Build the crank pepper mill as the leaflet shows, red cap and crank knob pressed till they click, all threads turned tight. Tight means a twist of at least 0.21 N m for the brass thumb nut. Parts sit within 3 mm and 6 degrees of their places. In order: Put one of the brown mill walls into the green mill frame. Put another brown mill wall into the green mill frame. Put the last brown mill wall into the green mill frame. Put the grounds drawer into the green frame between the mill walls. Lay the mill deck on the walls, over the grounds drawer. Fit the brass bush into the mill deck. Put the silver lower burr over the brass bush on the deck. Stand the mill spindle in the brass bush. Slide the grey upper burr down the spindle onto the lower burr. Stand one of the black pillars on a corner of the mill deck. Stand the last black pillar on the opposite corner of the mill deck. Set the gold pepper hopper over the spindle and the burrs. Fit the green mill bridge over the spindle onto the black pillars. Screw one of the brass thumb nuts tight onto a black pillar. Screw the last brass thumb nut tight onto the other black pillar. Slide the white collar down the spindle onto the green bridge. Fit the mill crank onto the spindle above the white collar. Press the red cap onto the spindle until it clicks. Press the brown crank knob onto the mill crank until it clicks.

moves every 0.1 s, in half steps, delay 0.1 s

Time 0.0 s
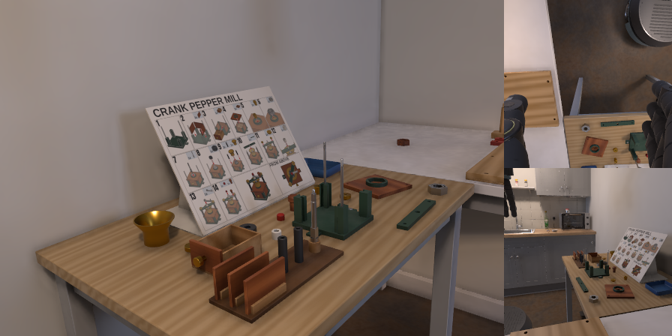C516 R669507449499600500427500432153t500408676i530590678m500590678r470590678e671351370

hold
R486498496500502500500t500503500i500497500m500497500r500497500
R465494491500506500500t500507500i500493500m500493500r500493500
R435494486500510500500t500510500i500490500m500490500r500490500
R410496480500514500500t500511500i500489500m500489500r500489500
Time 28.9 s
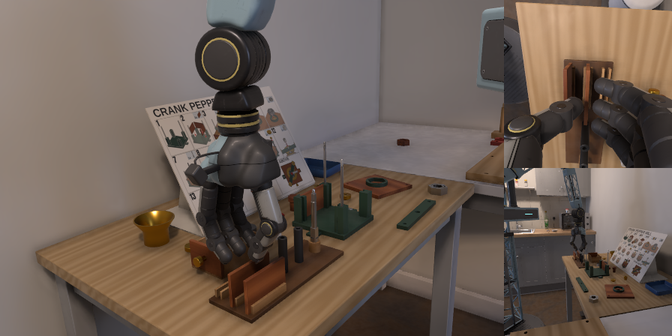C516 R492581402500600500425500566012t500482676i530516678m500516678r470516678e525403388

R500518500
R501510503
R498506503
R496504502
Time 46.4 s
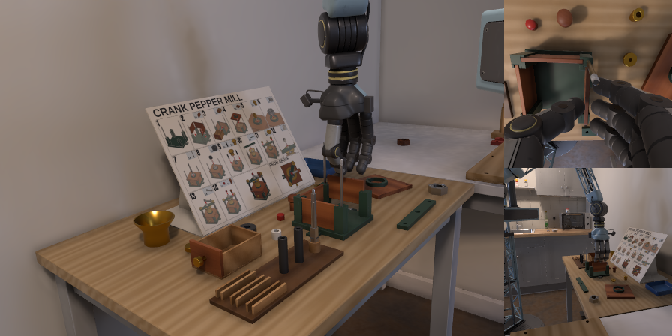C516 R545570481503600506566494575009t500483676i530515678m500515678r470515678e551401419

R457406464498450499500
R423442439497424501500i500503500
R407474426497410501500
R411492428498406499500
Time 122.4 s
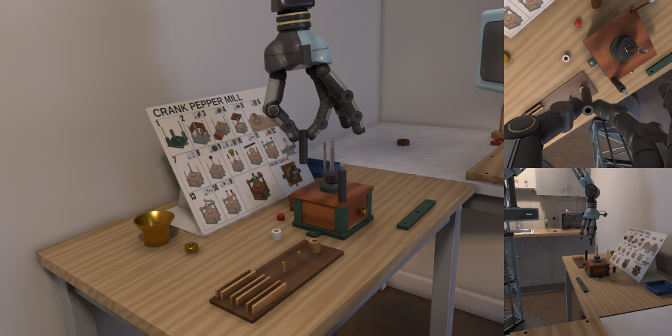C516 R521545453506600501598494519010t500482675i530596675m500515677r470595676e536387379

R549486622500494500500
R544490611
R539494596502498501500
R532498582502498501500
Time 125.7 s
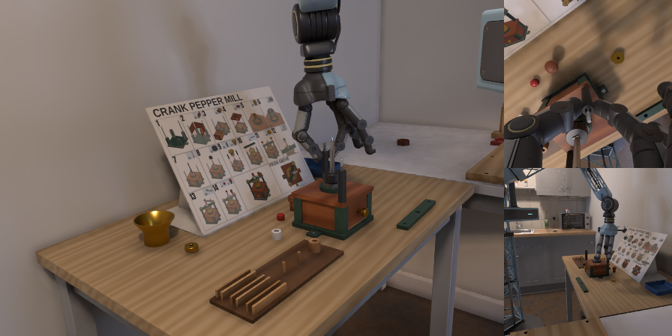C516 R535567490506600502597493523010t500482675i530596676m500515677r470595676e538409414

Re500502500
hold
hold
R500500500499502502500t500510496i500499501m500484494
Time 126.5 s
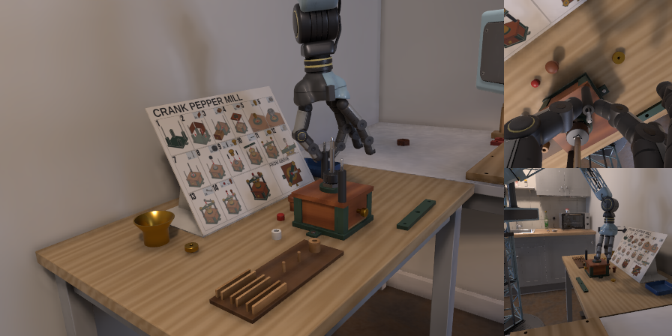C516 R535566490506600502597494523013t500481676i530597676m500517678r470595676e538409414

R496464495500480500500t500499500m500500499
R482450483500460500500t500497500i500499500m500502500
R460444466499442502500t500493500i500509495m500507500r500510495
R433452446498424503500t500490500i500516491m500508499r500516491
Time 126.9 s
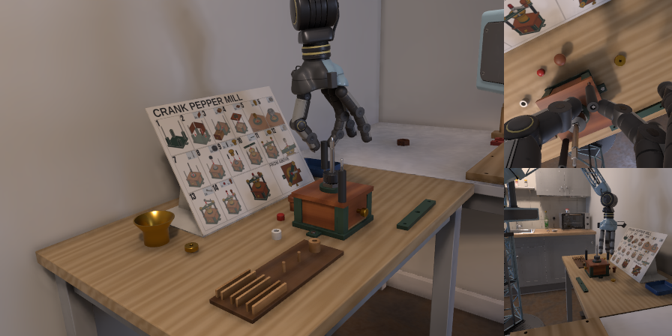C516 R533559488505600504590494542023t500479676i530596676m500525680r470595676e541403411

R409462427498412503500t500488500i500522486m500504496r500517491
R388478416499408502500t500487500m500491494r500516490
R375492402497406501500t500487500i500513490m500474495r500513491
R390506409497408501500t500487500i500508493m500499499r500511491
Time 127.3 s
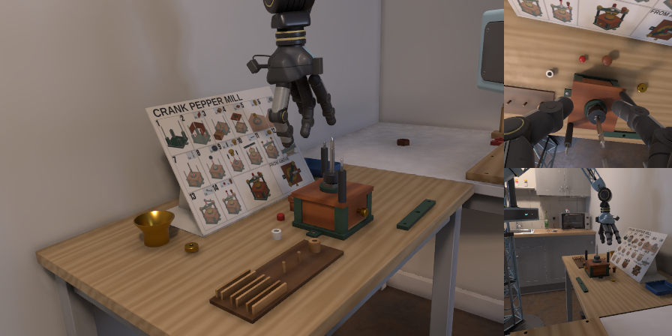C516 R514553473501600505549495587049t500467676i530617663m500539677r470615665e544394404

R402510420496412502500t500487500m500508501
R402512420496414502500t500487500i500503497m500512502r500505496
R396514418497412501500t500487500m500512501
R394516424497412501500t500487500m500512501
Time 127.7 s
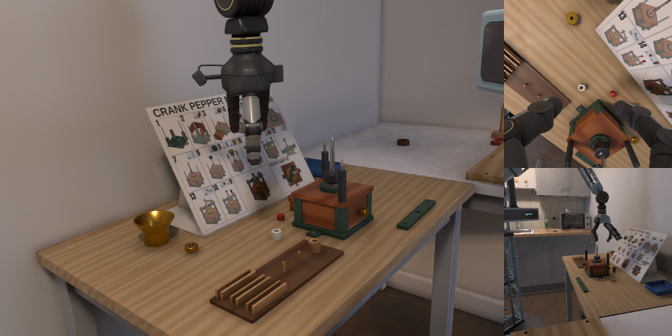C516 R492555455499600503486497599070t500453676i530624657m500546678r470624657e541394400

R399518432498414499500t500487500m500512500
R405524451498426499500t500487500m500512500
R408530472497438501500t500487500m500512500e463550512
R419536499497454501500t500490500m500509500e462560520
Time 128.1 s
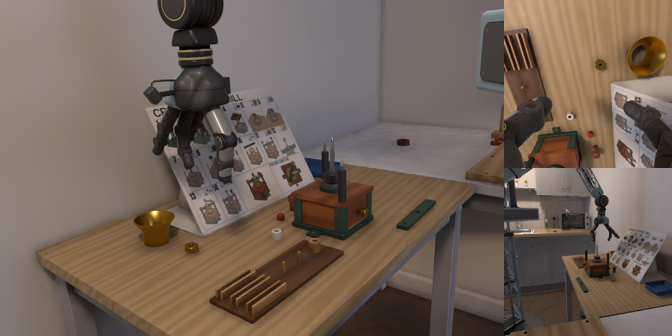C516 R471559443499600501433499574098t500439676i530624657m500560678r470625657e535400400

R426542520499468502500m500506500e464570529
R427548540500478500500
R426554554500482500500
R430552554499486502500
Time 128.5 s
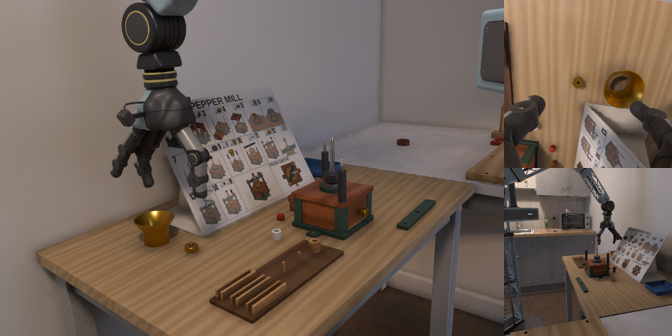C516 R453570450500600500416500555113t500431676i530624657m500567678r470625657e525420407

R442548550501490503500
R458540542501492503500
R471536529502494501500
R484522516502496501500
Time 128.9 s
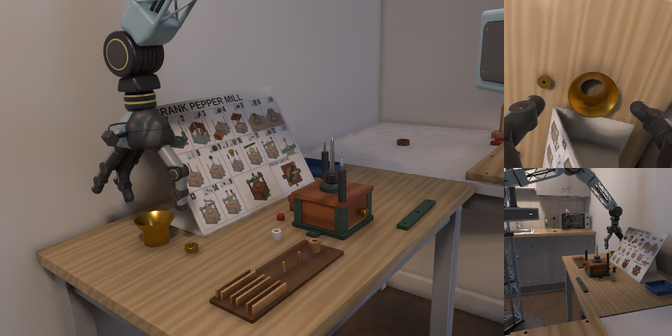C516 R443579458500600499413501548114t500431676i530624657m500567678r470625657e520437412

hold
hold
hold
hold
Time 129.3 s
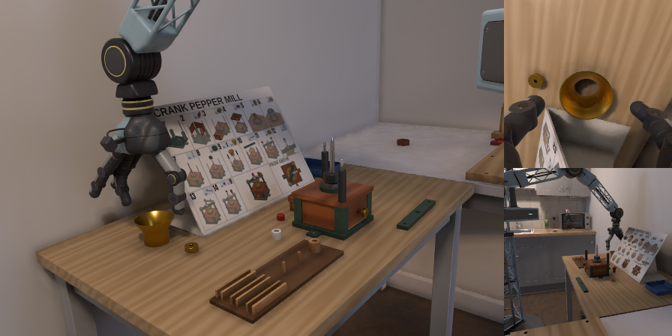C516 R442580459500600499412500548114t500431676i530624657m500567678r470625657e520438412

hold
R503512499t500505500m500497500
R503524499t500509500m500494500
R503532499t500512500m500490500
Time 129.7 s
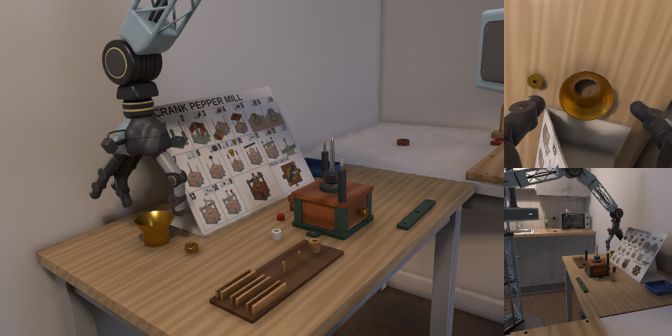C516 R443581459500600499412500548111t500432676i530624657m500566678r470625657e520439412

R502528501502500501500m500489500
R503522499t500506500m500488500
R501514498t500504500m500488500
Rt500505500m500488500
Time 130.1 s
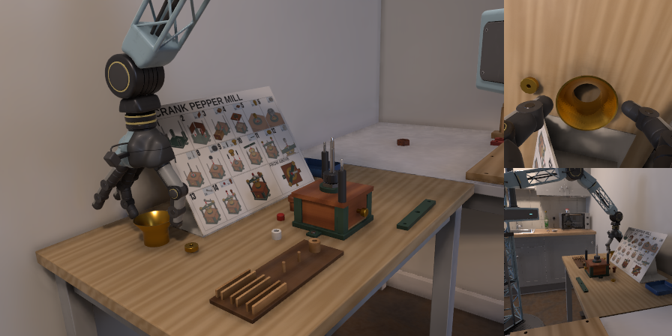C516 R443587459499600500412499548088t500442676i530624657m500554678r470625657e519442413

Rt500506500m500490500
Rt500508500m500501500
Rt500499500i500499501m500496499
Rt500503500i500496504m500489499r500496503
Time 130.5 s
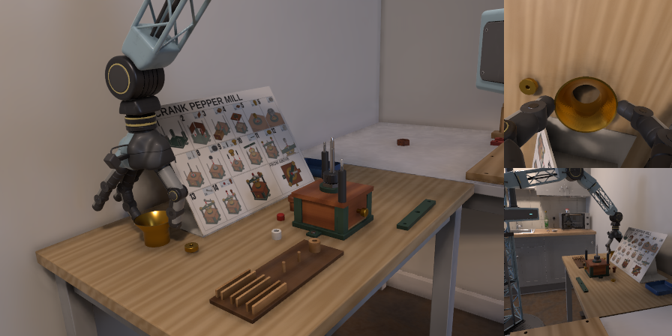C516 R443587459499600500412499548081t500446676i530624657m500549678r470625657e519443413

Rt500505499i500493506m500481497r500492507
Ri500492506m500484498
Rt500511499i500492506m500484497r500492506
Ri500492506m500485498r500492506
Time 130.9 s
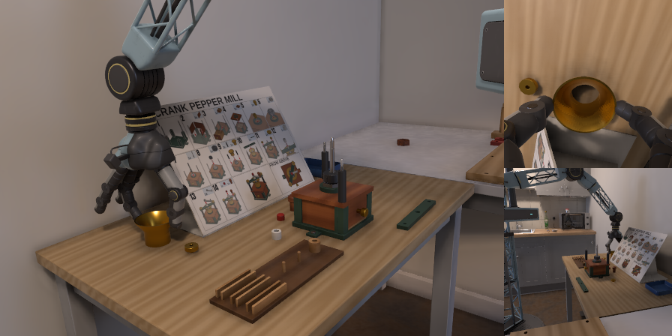C516 R443587459499600500412499548078t500443676i530616664m500545678r470617664e519443413

Ri500492505r500492506
Ri500492505r500492505
Ri500492505r500493505
Ri500492505m500484498r500497502
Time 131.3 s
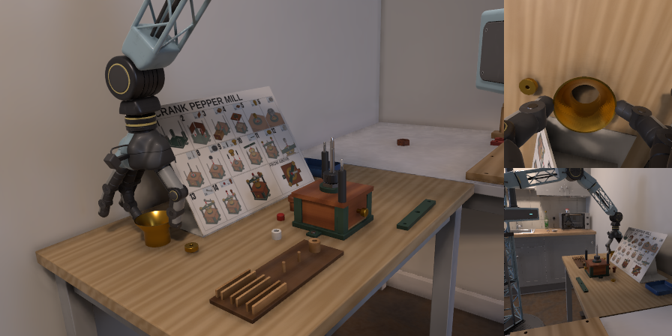C516 R443587459499600500412499548078t500444676i530608669m500545678r470608670e519443413

Ri500492505r500496502
Ri500491504r500501499
hold
Ri500495502
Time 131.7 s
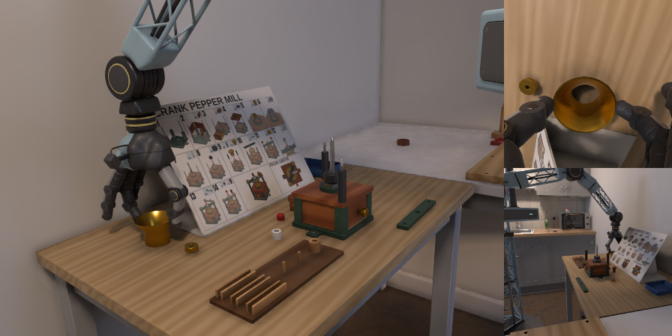C516 R443587459499600500412499548078t500444676i530598675m500545678r470602674e519443413

hold
R503484499
R504462498
R508434496
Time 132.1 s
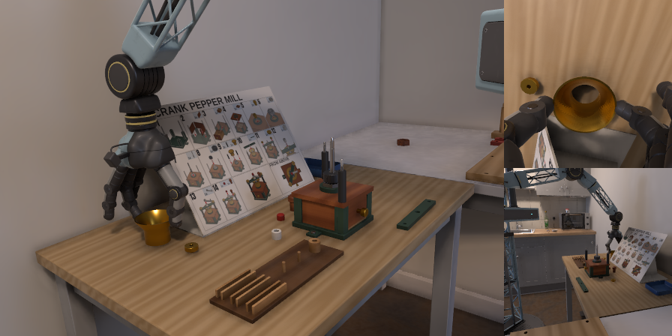C516 R443586459499600500412499548078t500444676i530595676m500545678r470603673e519442413

R517414492
R532400485500502500500
R549394473
R567398465
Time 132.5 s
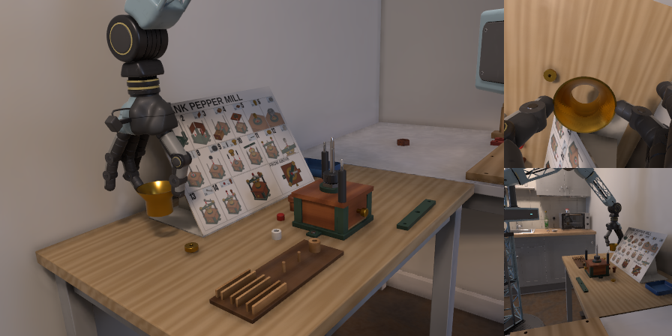C516 R447568456499600501413498549078t500444676i530595676m500545678r470603673e524427410

R580410460498502499500
R593422458
R604432459
R615442464
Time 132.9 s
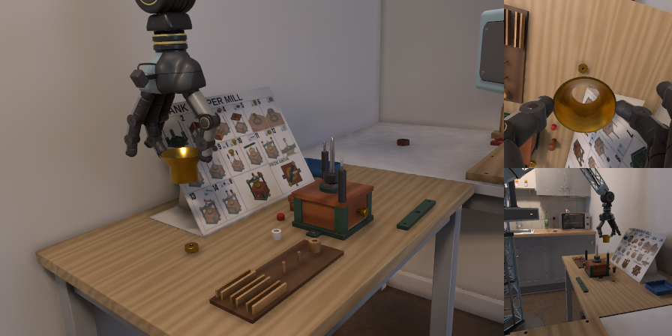C516 R467548447498600501413498550078t500444676i530595676m500545678r470603673e540397403

R623452474498502499500
R628460489
R629468509498502496500
R628474528498502496500
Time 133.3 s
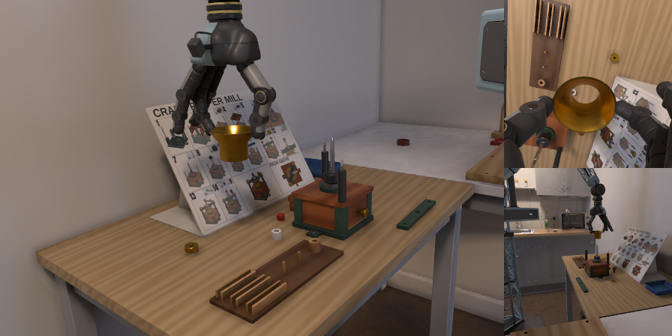C516 R490540444498600501414498550078t500444676i530595676m500545678r470603673e552384400

R623480546
R618486562498502499500
R611490574
R601494582
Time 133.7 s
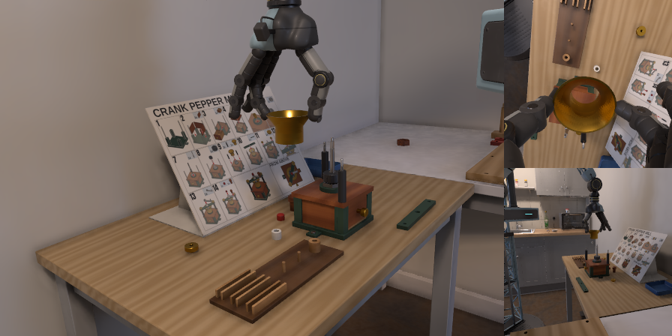C516 R515536454498600500414498551078t500444676i530595676m500545678r470603673e568377402

R593498581499502497500
R578512571
R553542550
R529568529
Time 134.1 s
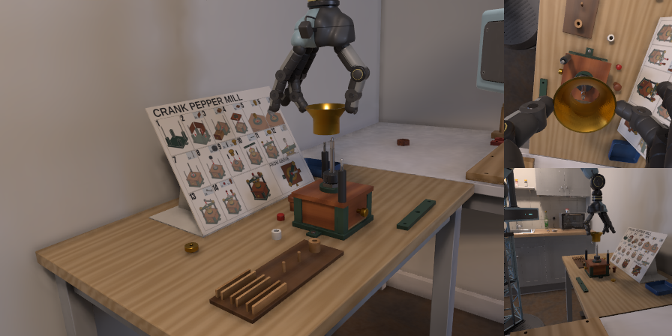C516 R535539470499600500415499552078t500444676i530595676m500545678r470603673e579379413

R511580512
R503572502
R501556498502500501500
R500538500
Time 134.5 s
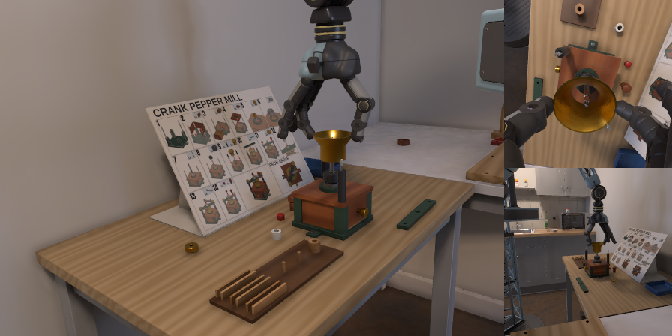C516 R536554472499600500415499552078t500444676i530595676m500545678r470603673e575387422

R500518500
hold
hold
hold
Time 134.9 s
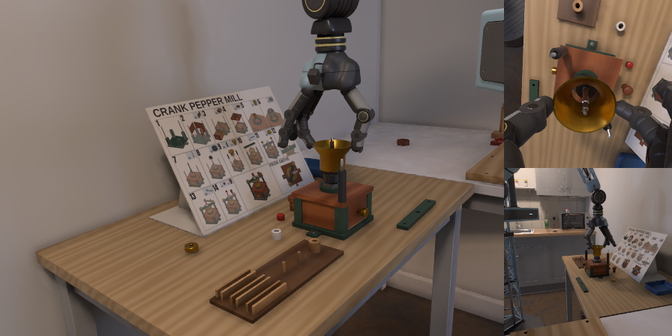C516 R536556472499600500415499552078t500444676i530595676m500545678r470603673e574389423

R500502500
R500506500
R500510500
R500510500
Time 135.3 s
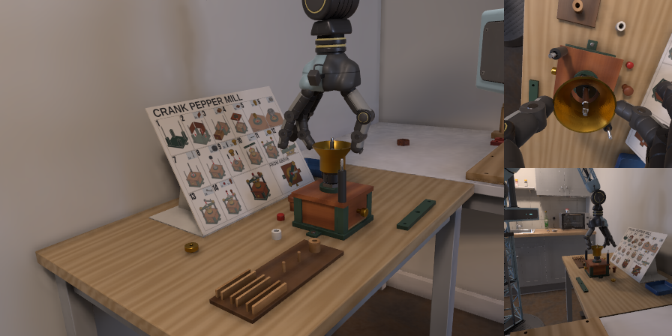C516 R536557472499600500415499552078t500444676i530595676m500545678r470603673e574389423

R500510500
R501508498
R501510498
R500510500
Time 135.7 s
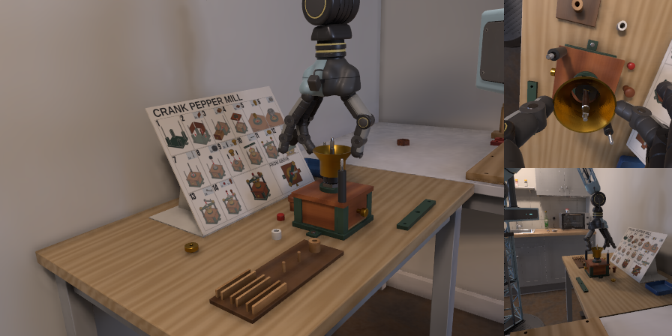C516 R536560472499600500415499552078t500444676i530595676m500545678r470603673e573391424

R500510500
R500508500
R500510500
R500510500
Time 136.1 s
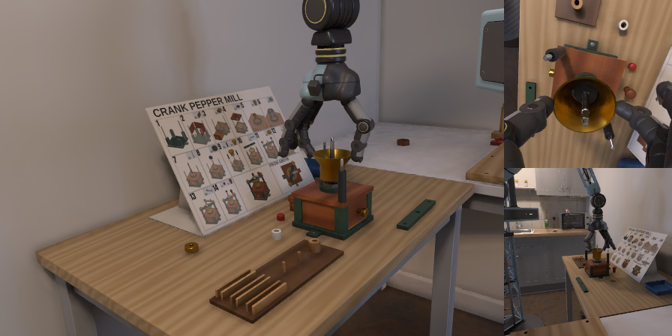C516 R536562472499600500415499552078t500444676i530595676m500545678r470603673e572392425

R500510500
R500510500
R500510500
R500510500
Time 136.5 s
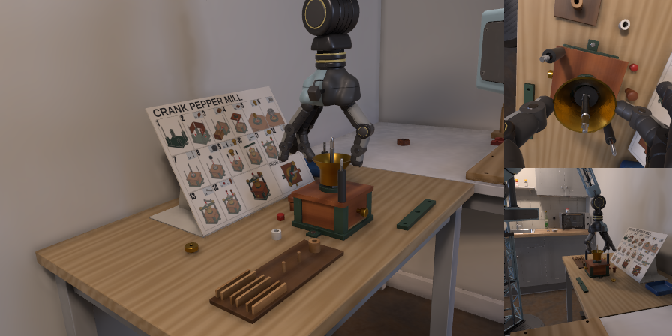C516 R536564472499600500415499552078t500444676i530595676m500545678r470603673e571394426

R500508500
hold
R500498500
hold
R501500498
